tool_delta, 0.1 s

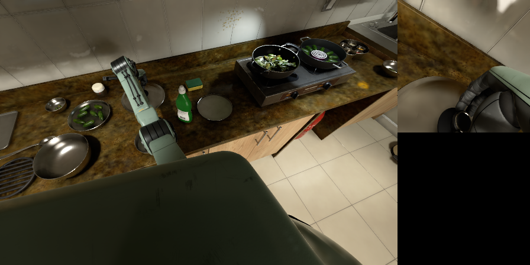R -333 618 670, 0 100 0, -8 0 100, 35, tips 20 27 149, 31 80 150, 8 83 149, -13 49 80. Base. Head 76 58. Camera 1526, 0 85 53, 100 0 0

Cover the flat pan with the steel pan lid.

R500500499500500500483t501513497i500496499m500496499r500500497 B500500500
